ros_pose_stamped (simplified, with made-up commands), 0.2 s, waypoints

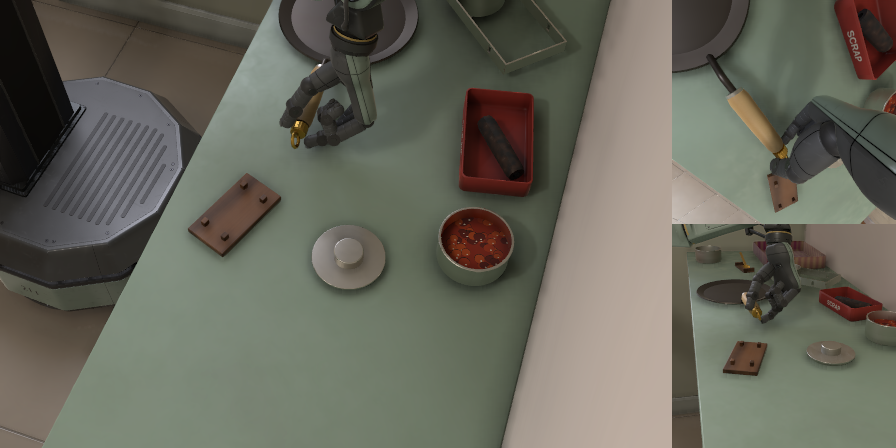R 666 -190 49, -60 -50 -62, 69 8 -72, 16, tips 20 32 149, 20 81 150, 8 53 77, -13 51 69. Camera 1010 -948 1122, -19 49 -85, 93 36 0
pose: {position: {x: 0.6660, y: -0.1902, z: 0.0494}, orientation: {x: -0.532, y: -0.728, z: 0.420, w: 0.104}}
gripper: {position: 0.0164}
thumb: {thumb_x: 0.0204, thumb_y: 0.0316, thumb_z: 0.1487}
index: {index_x: 0.0202, index_y: 0.0808, index_z: 0.1503}
middle: {middle_x: 0.0083, middle_y: 0.0533, middle_z: 0.0773}
ring: {ring_x: -0.0134, ring_y: 0.0513, ring_z: 0.0689}

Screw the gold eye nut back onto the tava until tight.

pose: {position: {x: 0.6651, y: -0.1899, z: 0.0497}, orientation: {x: -0.556, y: -0.736, z: 0.381, w: 0.062}}
gripper: {position: 0.0191}
thumb: {thumb_x: 0.0198, thumb_y: 0.0290, thumb_z: 0.1486}
index: {index_x: 0.0196, index_y: 0.0832, index_z: 0.1503}
middle: {middle_x: 0.0083, middle_y: 0.0520, middle_z: 0.0855}
ring: {ring_x: -0.0133, ring_y: 0.0502, ring_z: 0.0757}
